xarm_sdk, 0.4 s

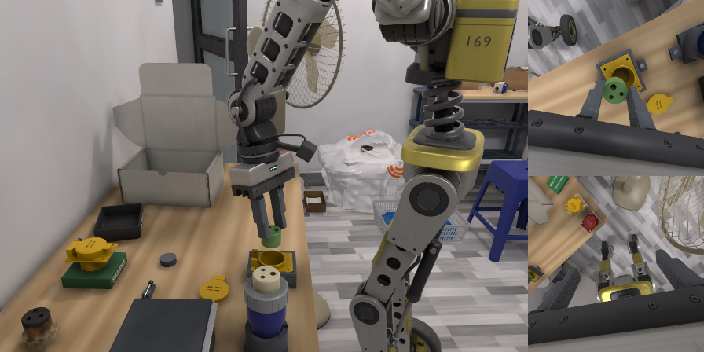R 340 -30 434, 0 0 -100, 0 -100 0, 110. L 181 508 93, -19 4 -98, 19 98 0, 34. Base. Camera -103 1046 449, 45 -80 -39, -87 -48 0
right.set_servo_cartesian([340.0, -30.3, 434.0, -179.9, 0.0, 0.0])
right.set_gripper_position(850)
left.set_servo_cartesian([180.9, 507.6, 92.7, -179.9, -11.4, 169.1])
left.set_gripper_position(260)
base.move(0.0, 0.0, 0.0)

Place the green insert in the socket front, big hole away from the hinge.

right.set_servo_cartesian([340.0, -30.2, 434.0, -180.0, 0.0, 0.0])
left.set_servo_cartesian([171.7, 521.0, 87.2, -180.1, -11.9, 176.7])
left.set_gripper_position(222)
base.move(-0.1, 0.0, 0.0)
